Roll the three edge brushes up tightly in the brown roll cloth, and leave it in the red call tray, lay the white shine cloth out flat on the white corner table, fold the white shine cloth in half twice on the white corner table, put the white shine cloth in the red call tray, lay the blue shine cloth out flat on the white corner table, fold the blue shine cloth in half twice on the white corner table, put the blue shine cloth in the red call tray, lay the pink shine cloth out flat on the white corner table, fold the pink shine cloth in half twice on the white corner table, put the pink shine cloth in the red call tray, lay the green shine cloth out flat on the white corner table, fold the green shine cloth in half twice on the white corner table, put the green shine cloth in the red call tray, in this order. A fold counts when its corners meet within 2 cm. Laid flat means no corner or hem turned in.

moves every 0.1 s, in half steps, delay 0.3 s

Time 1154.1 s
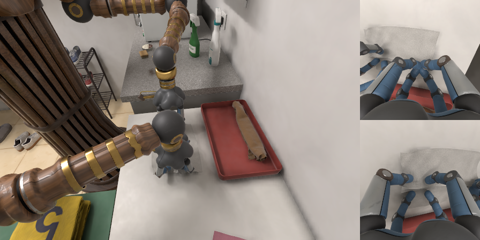C547 R491642327497597522563484576057t500461676i538500676m500538676r462500676e400566263 L487635367503597477423516561005t500515674i508502671m501490672r490498672e493549486

R498508496t500502500i490500497m500490497r507499498
Rt500507498i484500495m500483495r514499496
R500508496t500513496i477500491m500477491r521499492
Rt500513495i479500491m500479491r521500491
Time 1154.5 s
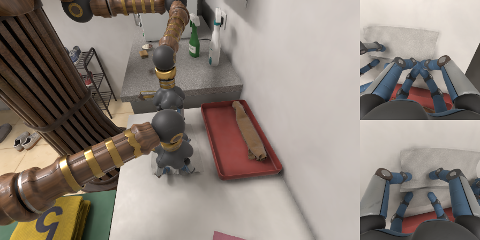C547 R491641327497598522563485576067t500458677i545500679m500545679r457501678e400566263 L487635367503597477423516561005t500515674i508502671m501490672r490498672e493549486

R498502500t500509497i487500495m500488495r513500495
Rt500502501i498500501m500498501r502500501
R498498498t500488507i519500510m500520510r481500510
Rt500488506i518500509m500518509r482500509
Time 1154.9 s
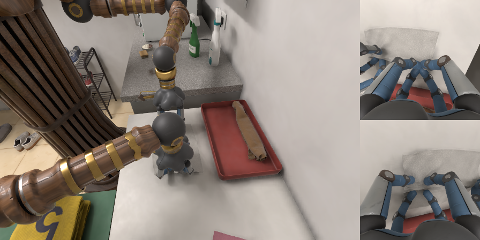C547 R491643326497597522563484576028t500472672i521500670m500520670r479500669e400567263 L487635367503597478423516561005t500515674i508502671m501490672r490498672e493549486

R500500498t500490505
Ri503500502m500502502r495500503
R500506496t500497502i496500499m500496499r500500501
Rt500503499i487500495m500488495r508500497
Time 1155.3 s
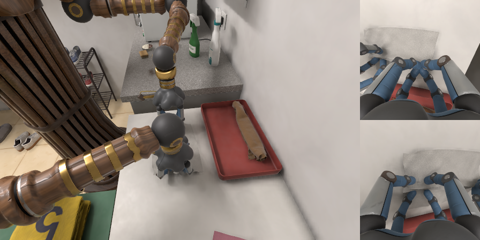C547 R491642325498597523563484576047t500468676i534500678m500535678r468500676e400567262 L487635367503597477423516561005t500515674i508502671m501490672r490498672e493549486

R498506496t500510496i478500490m500479490r518500492
R498506498t500514494i476500488m500476488r522499489
R498502500t500512495i482500491m500482491r518500491
R498498500t500508497
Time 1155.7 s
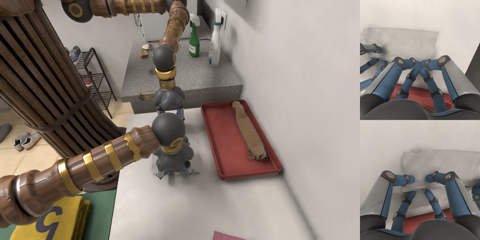C547 R491642324497597522563484576039t500470675i528500676m500529676r472501675e399567262 L487635367503597477423516561005t500515674i508502671m501490672r490498672e493549486

R498498498t500504500i495501499m500495499r505500499
R500498498i495501499m500494499r505500499
Rt500504499r506500498
R500498500t500503499i496501499m500495498r505500498
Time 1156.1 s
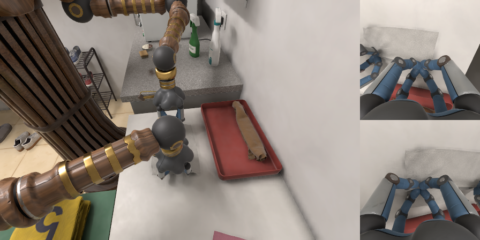C547 R491643324497597523563484576009t500483671i510499667m500512668r489500668e399567262 L487635367503597477423516561005t500515674i508502671m501490672r490498672e493549486

R498500498t500499502i503501503m500501502r498500503
R498500498t500495504i508501506m500506505r493500505
hold
Rt500497503i504501503m500503502r496500503
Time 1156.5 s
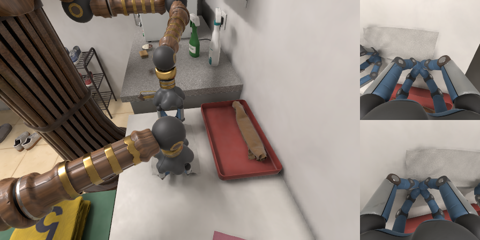C547 R491643323497597523563484576009t500483672i509499669m500511670r489500670e399567262 L487635367503597477423516561005t500515674i508502671m501490672r490498672e493549486

hold
Rt500497502i501500501m500501501
Rt500496502r499500501
Rt500496503i502500502m500502502r498500502
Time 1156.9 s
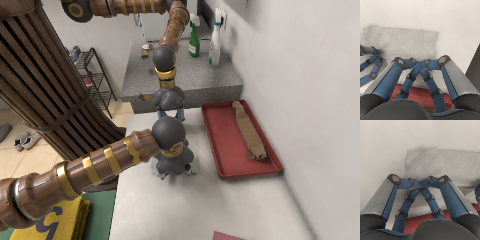C547 R491643323497597523563484576016t500482674i518500676m500518676r483500675e399567262 L487635367503597477423516561005t500515674i508502671m501490672r490498672e493549486

Rt500495503i503500502m500503502r497500502
Rm500503502r496500502
Rt500495503r497500502
Ri502500501r497500502
R498500502498500498500t500495503m500502501r496500502
R498498504494500498500t500494503i503500501m500503501r495500502
R498496506492502499500i504500501m500504501r494500502
R498494506490502499500r495500502e514482505
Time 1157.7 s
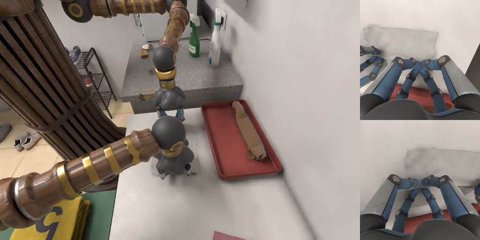C547 R491643323498598522563484576020t500481676i520500677m500521677r481500676e399567262 L487635367503597477423516561005t500515674i508502671m501490672r490498672e493549486

R496494506492500499500t500496503
R496494504494500498500t500498502
R498496502
Rt500501499
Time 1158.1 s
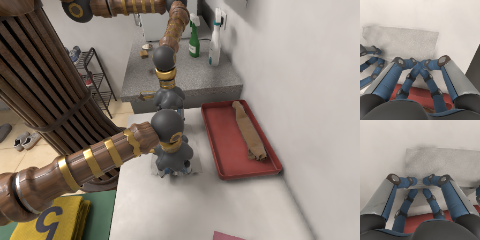C547 R491642324499599516563489577029t500475679i524500678m500524678r476500678e401563262 L487635367503597477423516561005t500515674i508502671m501490672r490498672e493549486

hold
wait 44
R500498502498500502500t500502500i498500500m500498500r503500500
R500500500498498502500t500503499i495500498m500495498r505500498
R500500500t500501500i499500500m500499500r502500500
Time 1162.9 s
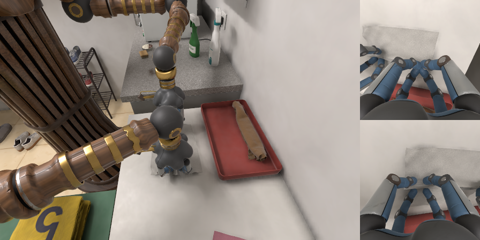C547 R491642324499599514563489577029t500476679i524500679m500524678r475500679e401563262 L487635367503597477423516561005t500515674i508502671m501490672r490498672e493549486

R500500498t500504501i496500501m500496501r504500501
R500498498r503500501
Rt500505500i496500500m500496500r505500500
R500498500t500505500i494500500m500494500r506500500
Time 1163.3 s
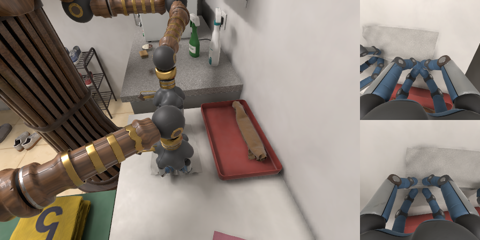C547 R491642323498599514563491577025t500478678i522500678m500522678r478500678e402563263 L487635367503597477423516561005t500515674i508502671m501490672r490498672e493549486

R500500498t500508496i488500494m500488494r512500494
R500498498t500515491i478500487m500478487r522500487
Rt500520488i472500481m500472481r528500481
R498496500t500518489i475502483m501475483
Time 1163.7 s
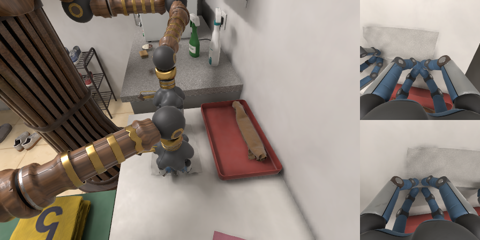C547 R492642323498599514563491577014t500484679i517500679m500517679r484500679e402563263 L487635367503597477423516561005t500515674i508502671m501490672r490498672e493549486

R498496500t500516490m501476484
Ri477503484
hold
R498496500r525496483
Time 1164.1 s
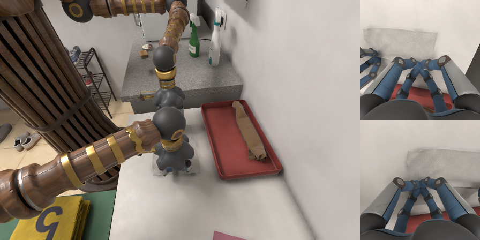C547 R492642322498599514563491577004t500489676i511497676m499512676r488504676e402563263 L487635367503597477423516561005t500515674i508502671m501490672r490498672e493549486

hold
hold
Lt500489494
Li488497493
hold
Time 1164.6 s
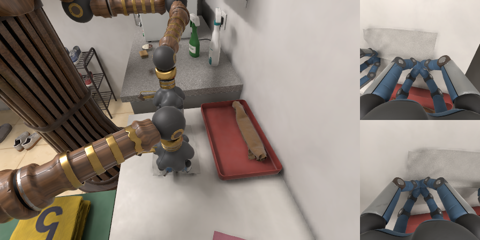C547 R492642322498599514563491577004t500489676i511497676m499512677r488504677e401563263 L487635367503597477423516561005t500514674i508503671m501490672r490498672e493549486

Lm499516490
Lt500489493i488498492r517502490
hold
Lm499517490
Lt500488493r517502489
Lm499517489
Li487497492
Lm499517489
hold
Lt500487492r518502488
Lm499518488
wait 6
R500496500
R500492500
R498492502
R498492502
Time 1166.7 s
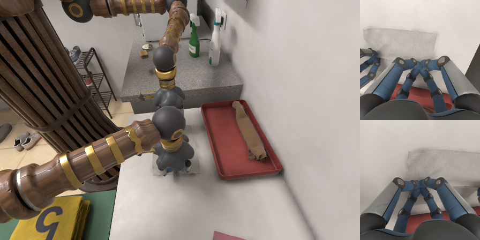C547 R492641322498599514563491577004t500489676i511497676m499512677r488504677e401562263 L487635367503597477423516561005t500514675i507503671m501490673r490498673e493549486

R498490502
R498488502
R498488502 L498496500
R498488502
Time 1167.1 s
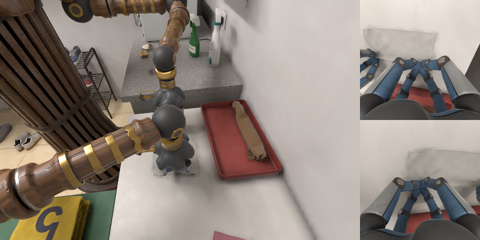C547 R492640322498599514563490577004t500489676i511497676m499512677r488504677e401562263 L487635367503597477423516561005t500514675i507503671m501490673r490498673e493549486

R498488502
R498486502
R498486502
R498488502 L498496502
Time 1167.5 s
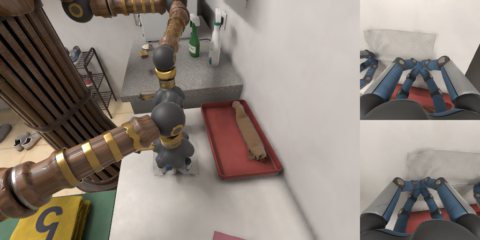C547 R492638322498599514563490577004t500489676i511497676m499512677r488504677e401561262 L487635367503597477423516561005t500514675i507503671m501490673r490498673e493549486

R498488502 L498494500
R498486502e508490503 L498492500
R498486502 L498490500
R498486502 L498488502
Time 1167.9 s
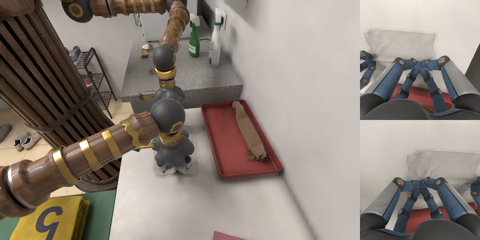C547 R492635322498599514563491577004t500489676i511497676m499512677r488504677e402560262 L487635367503597477423516561005t500514675i507503671m501490673r490498673e493548486

R496488502 L496488502
R496488502 L496488502
R496488500 L496488502
R498488500 L496490502
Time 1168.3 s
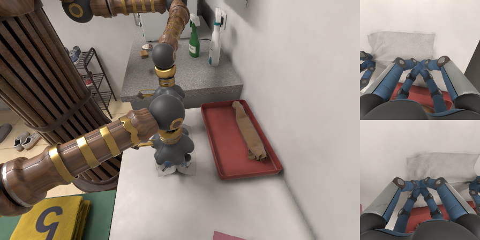C547 R491633323498599514563491577004t500489676i511497676m499512677r488504677e402558262 L487633367503597477423516561005t500514675i507503671m501490673r490498673e493547486

R498490502 L498492500
R498492504 L498492500
R496494502
L498496502
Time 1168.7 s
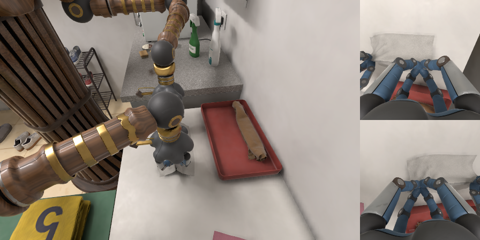C547 R491630322498599514563490577004t500489676i511497676m499512677r488504677e401557262 L487631367503597477423516561005t500514675i507503671m501490673r490498673e493547486

hold
hold
hold
hold
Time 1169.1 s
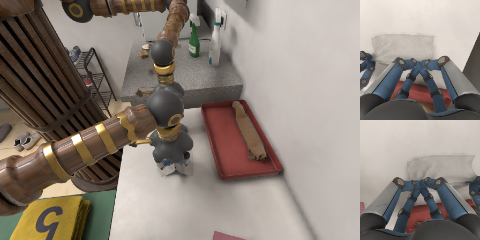C547 R491630322498599514563491577004t500489676i511497676m499512677r488504677e401556261 L487630367503597477423516561005t500514675i506503671m501490673r490498673e493546486

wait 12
Lm499517489r517502489
Lt500494496i496497497m499509494r509502494
L498496502t500507501i512497504m499492502r492502502
Lt500516503i524497507m499480505r480502505
Lt500517504i524498508m499480505r478501506
L498498500t500511503i516500505r484500504
hold
Lr499500500
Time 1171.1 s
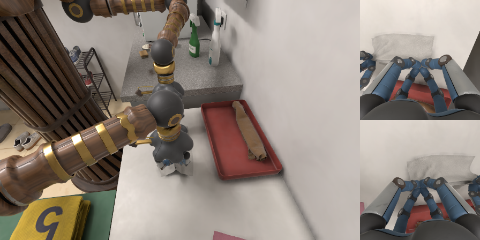C547 R491630322498599514563491577004t500489676i511497676m499512677r488504677e401557261 L487630367503597477423516561028t500525677i521500676m501478677r479500676e493546486

L498500502i501500500
L498502502
L498502502502500500500
L498504502504500502500
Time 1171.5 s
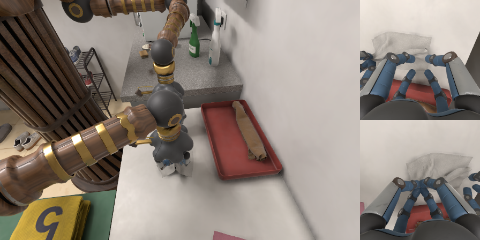C547 R491630322498599514563491577004t500489676i511497676m499512677r488504677e401557261 L487630367503597477423516561045t500532679i531500679m501468679r468500679e493546486

L498506502504500502500
L500506502506500500500
L500506502508500499500
L498506502508500501500
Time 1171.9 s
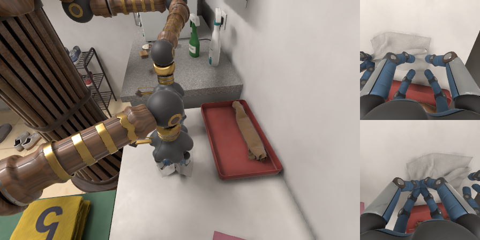C547 R491630322498599514563491577004t500489676i511497676m499512677r488504677e401557261 L487631367502598479423514562045t500532679i532500679m501468679r468500679e493546484

L496504504506500502500
L498502504504500500500e501496488
L498502502e501492488
Le502498494
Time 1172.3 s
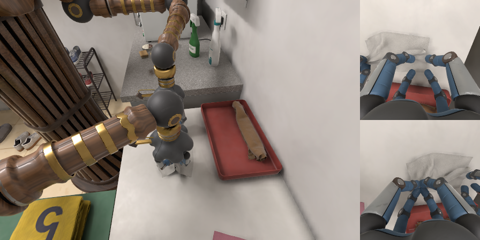C547 R491630322498599514563491577004t500489676i511497676m499512677r488504677e401556261 L487632367501599485423511562045t500532679i532500679m501468679r468500679e493546481

hold
hold
L506498500497500508500
L512498497491498517500
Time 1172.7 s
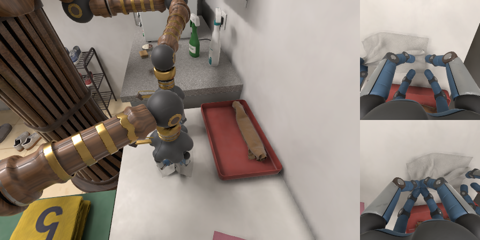C547 R491630322498599514563490577004t500489676i511497676m499512677r488504677e401557261 L487633367501599486423510563045t500532679i532500679m501468679r468500679e494544480

L516500495488498523500
L520502494486498527500
L521500492484498527500
L519502492486498525500
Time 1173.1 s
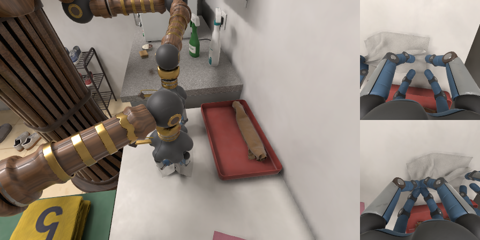C547 R491630322498599514563490577004t500489676i511497676m499512677r488504677e401557261 L488633366493598482421506562045t500532679i532500679m501468679r468500679e493550483

L516502495490498521500
L510502497491498515500
L506506500
L502514502e499508492
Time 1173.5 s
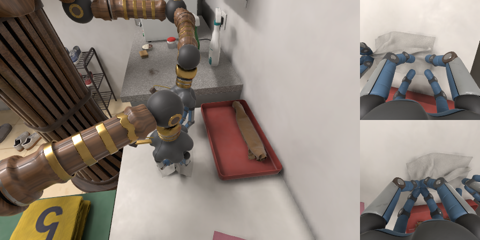C547 R491630322498599514563491577004t500489676i511497676m499512677r488504677e401557261 L492633364474593472420496560045t500532679i532500679m500468679r468500679e492561487

L500520502500500500500e499506492
L500522502
L500520502
L502514502
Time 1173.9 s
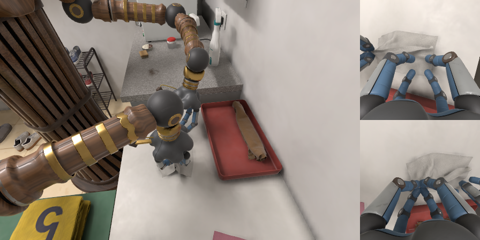C547 R491630322498599514563491577004t500489676i511497676m499512677r488504677e401556261 L494635364470590469420494560045t500532679i532500679m500468679r468500679e491563487

L504506502
L506500502
L510498503
L514498503
